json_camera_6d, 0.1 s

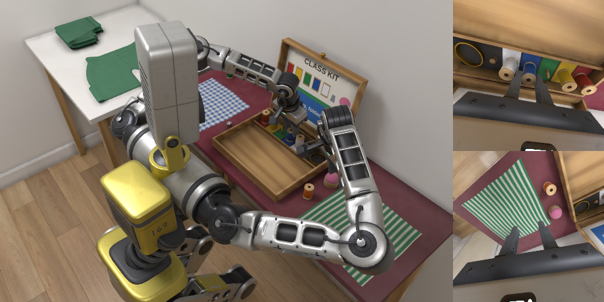R 290 65 1019, 22 64 73, -34 -65 67, 40. L 220 -69 1316, 20 59 78, -61 -55 57, 27. Base. Camera 934, -3 -71 -70
{"right": {"position": [0.290, 0.065, 1.019], "rotation": [-0.914, 0.398, -0.081, -0.344, -0.654, 0.674], "gripper": 0.040}, "left": {"position": [0.220, -0.069, 1.316], "rotation": [-0.769, 0.587, -0.254, -0.609, -0.549, 0.573], "gripper": 0.027}, "base": [0.000, 0.000, 0.000]}

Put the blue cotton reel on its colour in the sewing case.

{"right": {"position": [0.290, 0.065, 1.020], "rotation": [-0.914, 0.398, -0.081, -0.344, -0.654, 0.674], "gripper": 0.040}, "left": {"position": [0.220, -0.069, 1.316], "rotation": [-0.768, 0.588, -0.254, -0.609, -0.548, 0.573], "gripper": 0.037}, "base": [0.000, 0.000, 0.000]}
